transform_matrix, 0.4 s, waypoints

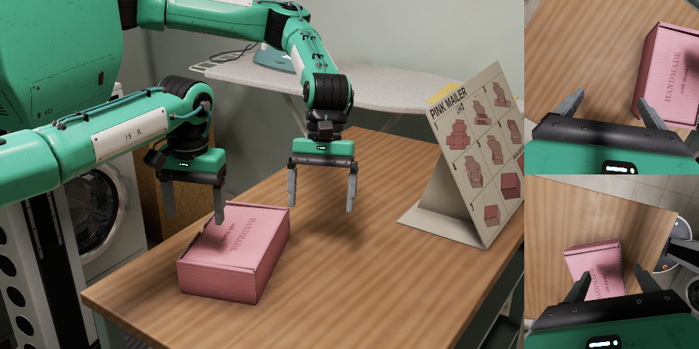R 488 -116 151, -2 0 -100, -98 -18 2, 80. L 654 60 115, 7 -34 -94, -98 -18 -1, 100. Base. Camera 987 -801 633, -42 79 -44, 89 45 -5
right matrix: 0.177 -0.984 -0.021 0.488 -0.984 -0.177 -0.001 -0.116 -0.003 0.021 -1.000 0.151; gripper: 0.080
left matrix: 0.165 -0.984 0.068 0.654 -0.924 -0.179 -0.337 0.060 0.344 -0.007 -0.939 0.115; gripper: 0.100
base: 0.000 0.000 0.000

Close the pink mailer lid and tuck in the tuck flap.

right matrix: 0.181 -0.983 -0.035 0.497 -0.983 -0.181 -0.004 -0.185 -0.002 0.036 -0.999 0.180
left matrix: 0.165 -0.984 0.063 0.626 -0.925 -0.177 -0.337 0.140 0.342 -0.003 -0.940 0.160
base: 0.000 0.000 -0.001
